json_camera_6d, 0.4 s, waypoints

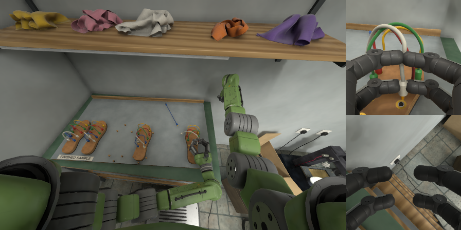R 403 -101 867, 32 34 88, 66 59 -47, 22, tips 18 -19 131, 18 19 131, -18 18 131, -18 -18 131. L 147 151 698, -14 -75 65, 99 -11 8, 0, tips 17 5 132, 18 -7 133, -18 -10 130, -18 10 130. Base. Camera 727, 0 -62 -78
{"right": {"position": [0.403, -0.101, 0.867], "rotation": [0.684, -0.729, 0.036, 0.656, 0.592, -0.469], "gripper": 0.022, "thumb": [0.018, -0.019, 0.131], "index": [0.018, 0.019, 0.131], "middle": [-0.018, 0.018, 0.131], "ring": [-0.018, -0.018, 0.131]}, "left": {"position": [0.147, 0.151, 0.698], "rotation": [-0.007, -0.653, -0.758, 0.990, -0.109, 0.084], "gripper": 0.000, "thumb": [0.017, 0.005, 0.132], "index": [0.018, -0.007, 0.133], "middle": [-0.018, -0.010, 0.130], "ring": [-0.018, 0.010, 0.130]}, "base": [0.000, 0.000, 0.000]}

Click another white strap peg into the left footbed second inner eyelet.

{"right": {"position": [0.403, -0.101, 0.867], "rotation": [0.683, -0.729, 0.036, 0.655, 0.592, -0.469], "gripper": 0.022, "thumb": [0.018, -0.019, 0.131], "index": [0.018, 0.019, 0.131], "middle": [-0.018, 0.018, 0.131], "ring": [-0.018, -0.018, 0.131]}, "left": {"position": [0.147, 0.151, 0.698], "rotation": [-0.011, -0.654, -0.756, 0.991, -0.111, 0.081], "gripper": 0.001, "thumb": [0.018, -0.021, 0.104], "index": [0.018, 0.032, 0.089], "middle": [-0.018, 0.027, 0.095], "ring": [-0.018, -0.026, 0.095]}, "base": [0.000, 0.000, 0.000]}
